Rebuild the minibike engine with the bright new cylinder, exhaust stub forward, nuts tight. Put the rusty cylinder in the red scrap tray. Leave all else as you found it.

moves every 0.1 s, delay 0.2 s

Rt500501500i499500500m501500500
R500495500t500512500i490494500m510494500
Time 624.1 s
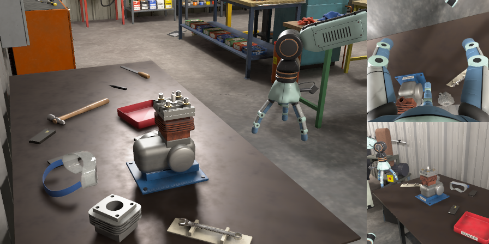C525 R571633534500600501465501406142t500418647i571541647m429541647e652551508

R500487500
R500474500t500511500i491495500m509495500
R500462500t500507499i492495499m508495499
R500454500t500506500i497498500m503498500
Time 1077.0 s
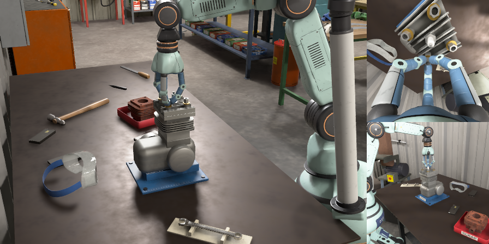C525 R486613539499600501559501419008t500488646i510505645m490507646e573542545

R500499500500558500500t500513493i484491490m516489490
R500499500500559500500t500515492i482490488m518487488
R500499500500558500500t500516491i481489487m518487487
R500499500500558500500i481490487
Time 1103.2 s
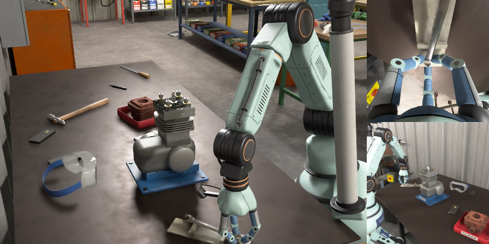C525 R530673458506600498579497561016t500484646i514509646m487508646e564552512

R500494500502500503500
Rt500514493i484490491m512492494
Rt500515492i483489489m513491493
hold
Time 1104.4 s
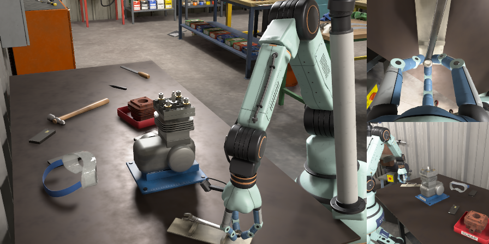C525 R530669457498600502579501561015t500484646i514508646m488507645e567550512

R501461500
R501481500
hold
R499500500
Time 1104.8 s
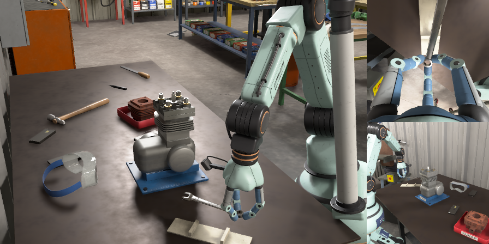C525 R530653458497600502579501561015t500484646i514508646m488507645e572546519

hold
hold
R495499505i485487489
R489499512500501500500
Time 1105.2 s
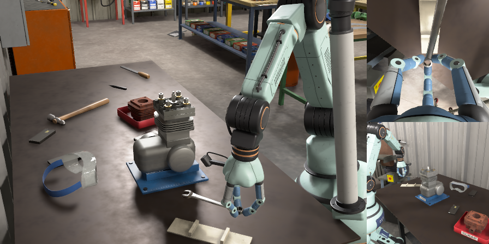C525 R530652458498600502579501561015t500484646i514508646m488507645e573545519

R480496522500503500500
R474490529500504500500
R475476529500505501500
R480462525500506501500
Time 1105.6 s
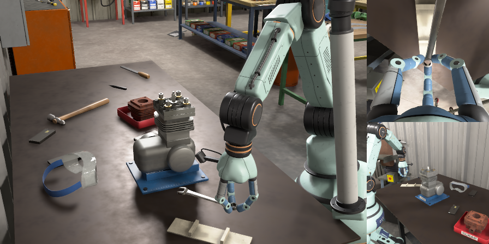C525 R524651464498600502581500559015t500484646i514508646m488507645e572545523

R487454519500507500500t501516492m511493495
R490450516501507500500
R491449514501506501500
R490448514501507501500
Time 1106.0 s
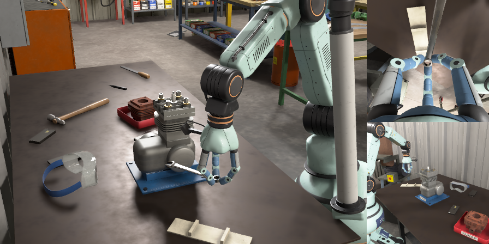C525 R517634475498600501586501551015t500484646i514508646m488507645e577541532

R489449517500512500500
R487455520500517500500
R484466525500527500500
R482477529501537500500
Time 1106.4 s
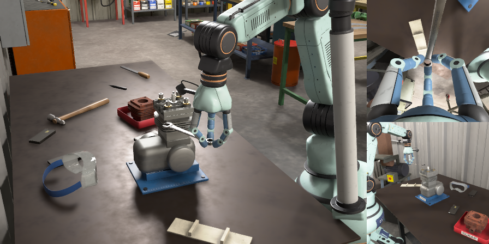C525 R513614481498600501592502540015t500484646i514508646m488507646e580540535

R482489529501541499500
R482498528501542500500
R482502527501542500500
R483501527501543500500t501516491i485487489m510492494
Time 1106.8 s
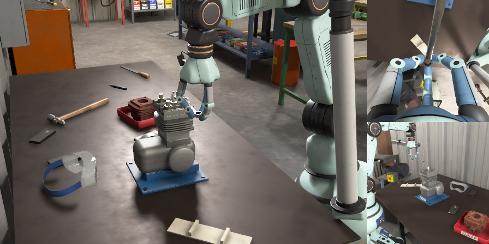C525 R505604494499600502598501483015t500484646i514508646m488507646e579540538

R483501527501543500500
R483502527501542500500
R482501527502542500500
R482501528502543500500
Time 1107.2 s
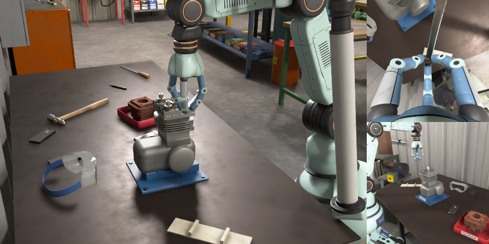C525 R497604507501600502568501427015t500484646i514508646m488507646e576541539

R482501528502543500500t501516492m509493495
R483501527502542500500
R483502527502543500500
R482502528503543500500
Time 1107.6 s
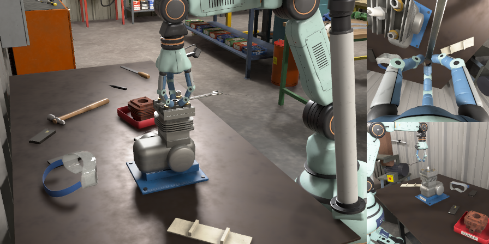C525 R490605519503600502510502400015t500484646i514508646m487507646e571543540

R482501528503542500500
R483501527503542500500
R485501525502539500500
R487501521502533501500
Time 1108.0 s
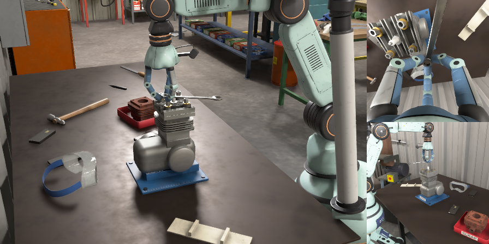C525 R482605531504600503448505415015t500484646i514508646m487507646e564546542

R491501515502523500500
R494500509501514500500t501516491i485486489m509494496
R497500504501507500500
hold
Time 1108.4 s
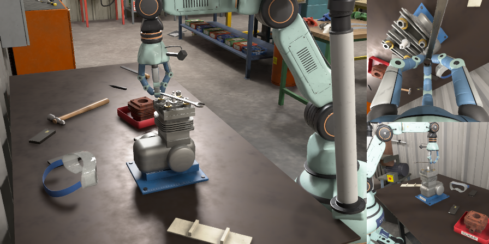C525 R477606539505600504417506445015t500484646i514508646m487507646e560549543

R501500500500500500500
R500500500
hold
hold
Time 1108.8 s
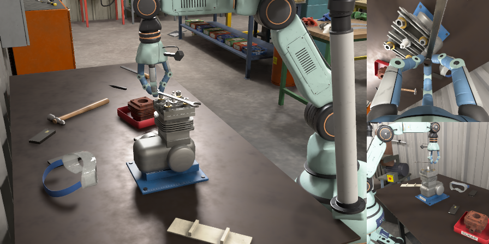C525 R477606540505600504415507449015t500484646i514508646m487507646e560549543

hold
R505500499500500501500
R510502498501500502500
R517503497502500504500
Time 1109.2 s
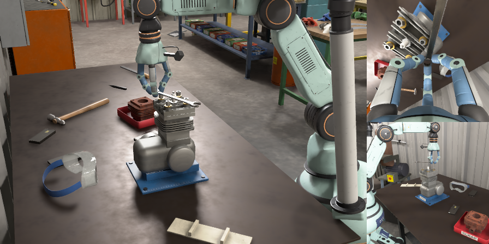C525 R477606540505600504415506448015t500484646i514508646m487507646e561548543

R520504496502500505500
R518505496502500505500
R514506497502501504500t501516491m508494496
R508507498
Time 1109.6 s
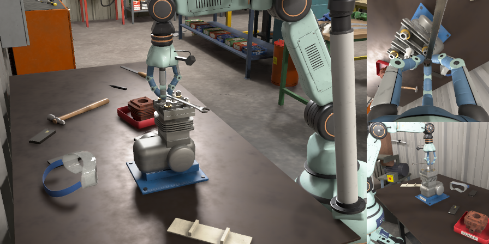C525 R485608538497600508414502449015t500484646i514508646m487507646e572543544

R503507499
R500505500500500500500
hold
hold
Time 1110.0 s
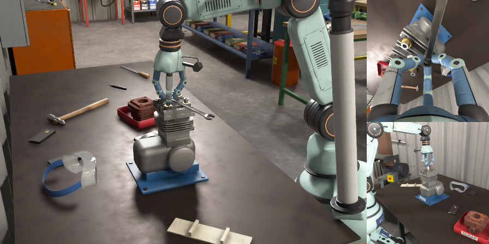C525 R487611538496600508414501449015t500484646i514508646m487507646e575542544

hold
hold
hold
hold
R500500501
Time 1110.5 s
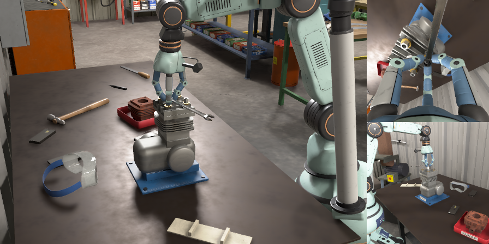C525 R487611538495600509414500449015t500484646i514508646m487507646e575541544

R499500501501500500500
R498500501
R499501501
R499501501
R499501501
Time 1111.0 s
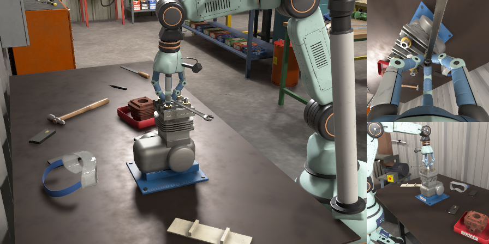C525 R486611538495599510414501449015t500484646i514508646m487507646e575542544

hold
hold
R500501500
R499501501
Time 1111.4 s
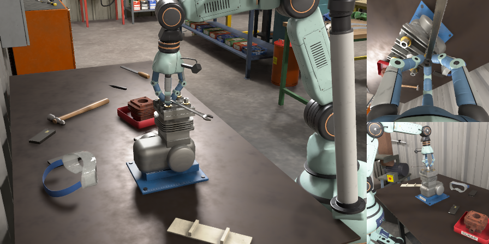C525 R486612539495599510414501449015t500484646i514508646m487507646e575542544

R499501501498500499500
R499501501497500497500
R499501501497500496500
R498501501496500495500t501516492i486485489m507494497
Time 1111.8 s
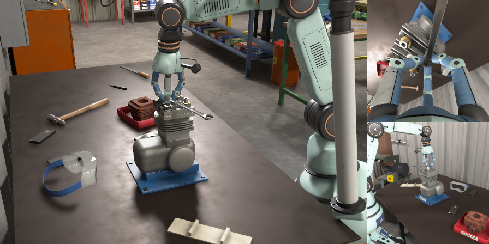C525 R486612539496600508414501449015t500484646i514508646m487507646e574542544

R499502501496500496500
R499502501497500497500
R500502500
R500501500500500500500
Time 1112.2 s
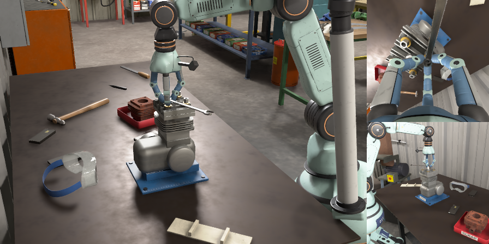C525 R486612539503600502414504449015t500484646i514507646m487507646e570544545

hold
hold
hold
R500503500
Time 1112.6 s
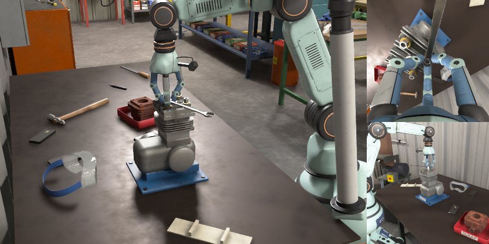C525 R486613539503600502414504449015t500483646i514507646m487507646e570544545

R500505500500500499500
hold
R500501501
hold
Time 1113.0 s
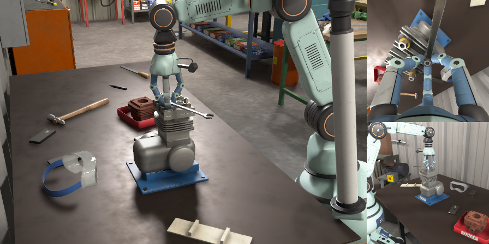C525 R486614539503600503414504449015t500483646i514507646m487507646e570544544

R500500500
Rt501512494i488490492m505495497
Rt500504498i496496498m502498499
Rt500499500i501501500m499501500
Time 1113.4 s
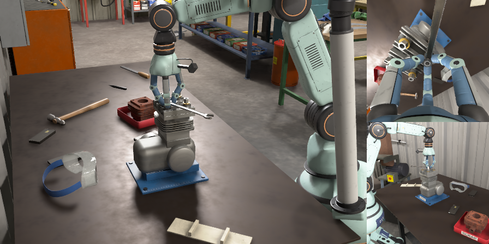C525 R486614539503600503414504449015t500483646i514507646m487507646e570544545

Rt500497500i503501500m497502500
Rt500496500i504502500m496502500
hold
Rt500499500m498501500
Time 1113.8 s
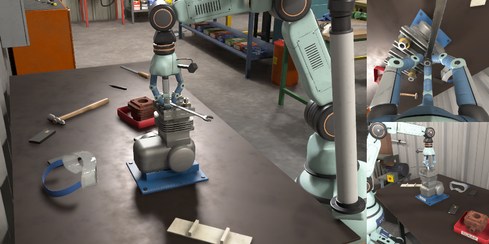C525 R486614539503600502414504449020t500481647i516509646m485508646e570544544

Rm498502500
Rt500499500m498502500
Rt500499500i500501500
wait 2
R500493500t500494500i506504500m494503500
R501485499500499500500t500482500i516509500m484509500
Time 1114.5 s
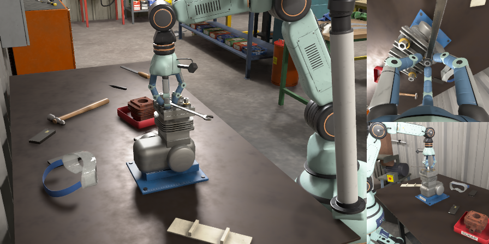C525 R486614539504600502414504449027t500478646i519510646m481511646e570544544

R505485495500497501500
R510489491499495501500
R513494487499494500500m495503500
R514498485500494500500
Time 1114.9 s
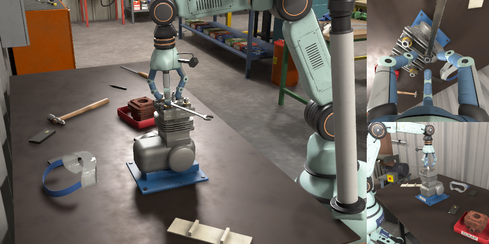C525 R487610538503600502415504447054t500464647i529517647m470517646e571543544

R515500486500494501500
R515501486499493501500
R515501486499493500500
R515500485499493500500
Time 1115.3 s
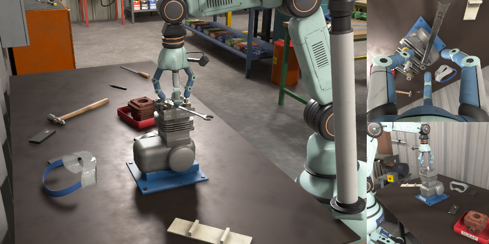C525 R492608532502600502420503440064t500460646i534520646m466520646e577541544

R515501485500493501500
R515500485500493501500
R514500486499493500500
R514502486499494500500
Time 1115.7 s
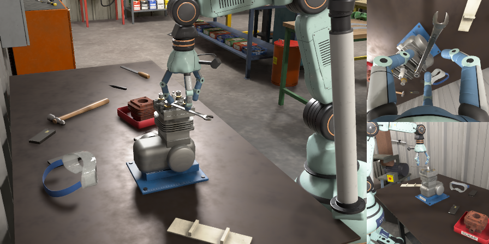C525 R499609525500600502427501432064t500460646i534520646m466520646e583539544

R513508488500495500500
R511514490500495500500
R506517494
R502516498
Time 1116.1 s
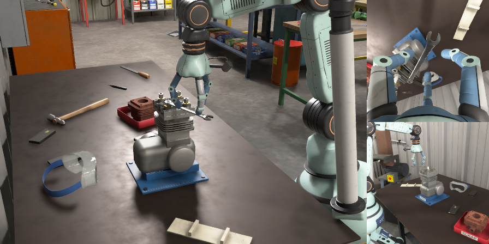C525 R505610519500600501434501425064t500460646i534520646m466520646e587538545

R500510500
hold
R500500500
hold
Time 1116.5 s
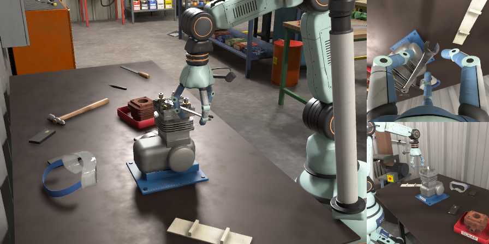C525 R506616518500600501436501423064t500460646i534520646m466520646e587538545

R499500499500501501500
R493500494500508501500
R487500489500516500500
R479501486500524500500
R473501485500530500500
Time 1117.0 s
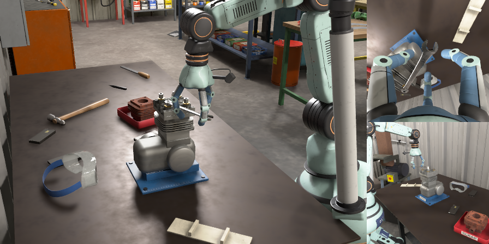C525 R505616516499600501430500429064t500460646i534520646m466520646e584539544

R467500487499534500500
R463500490499537500500t500502500
R460501495500539501500t500504500
R458501500500540501500t500507499
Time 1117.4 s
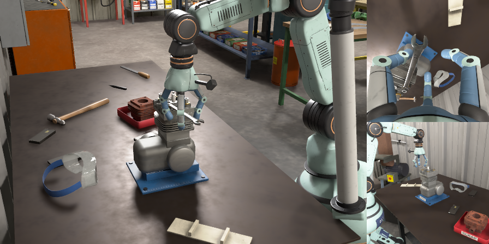C525 R492616511500600501405500468067t500456647i534520646m466520646e571543539

R459501506500539501500t500509499
R460501511500539501500t500510499
R465501515500535501500t500512498
R468501518500533502500t500513498
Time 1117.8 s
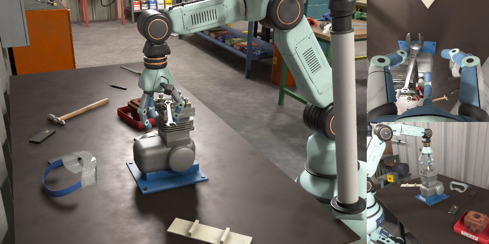C525 R476616512501600501403500526068t500453647i534520646m466520646e557551535

R474501517500527502500t500515498
R480501516501522501500t500516498
R487501510501512501500t500517497
R493501505500505501500t500518497
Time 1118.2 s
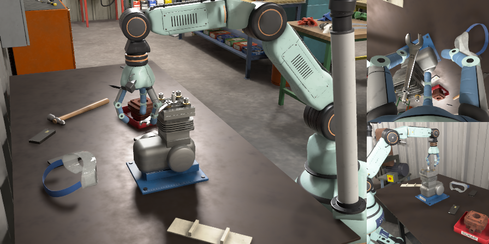C525 R465616519500600500424500565068t500453647i534520646m466520646e549557536

Rt500519496
Rt500519496
R494501504501502501500t500520496
R489500511501511501500
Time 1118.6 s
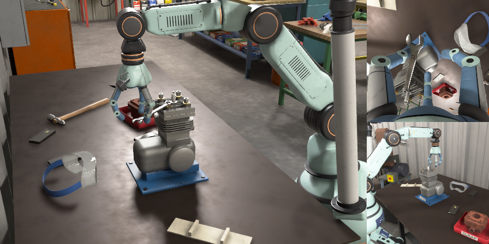C525 R464616520500600500429500570066t500456647i534520646m466520646e549557536

R485500518500519500500t500519496
R487501516500515500500
Rt500519496
hold
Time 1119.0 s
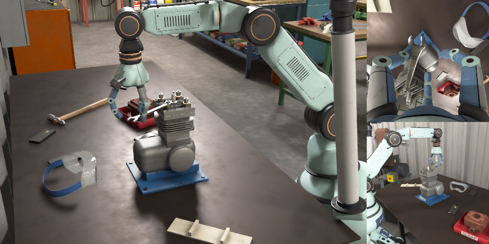C525 R461616524500600501442500581065t500459647i534520646m466520646e546559537

hold
R491500514500511501500
R487500523500520501500
R489501520500516501500
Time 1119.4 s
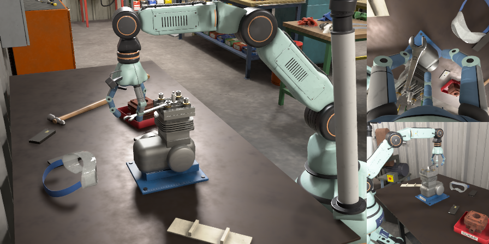C525 R461616525500600501445500584064t500460647i534520646m466520646e546560538

hold
R496500506
hold
R496500507501502500500t500518495
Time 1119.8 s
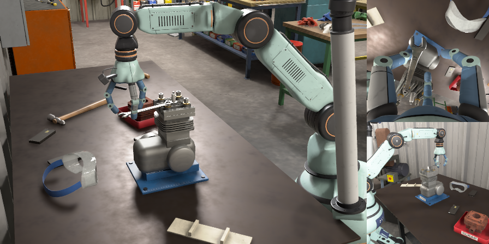C525 R459616529500600500461500592064t500460647i534520646m466520646e544561539

R494500516501511500500
R492500525500520500500
R493500522500515501500t500518495
R495500513501506501500
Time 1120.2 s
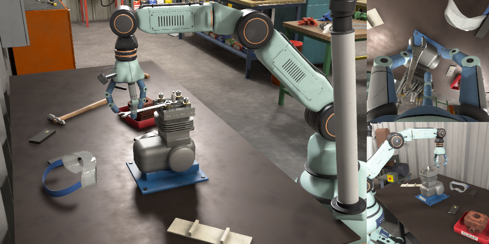C525 R458616531500600501467499594064t500460647i534520646m466520646e544561539

hold
hold
R496500519500512500500
R496500528500521500500
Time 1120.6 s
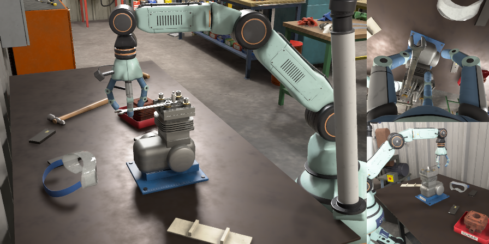C525 R458616534500600501479499598064t500459647i534520646m466520646e543562541

R496500523500516500500
R497500514t500520495
hold
R497500509501501501500
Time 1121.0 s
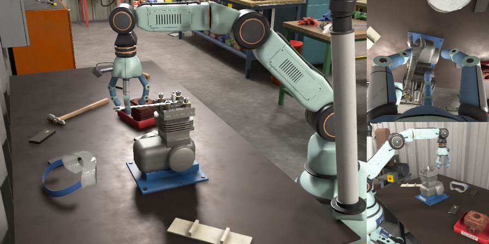C525 R457616540500600500498500600065t500459647i534520646m466520646e543562543

Rt500521494
hold
R498500510500503500500
R499500519500512500500
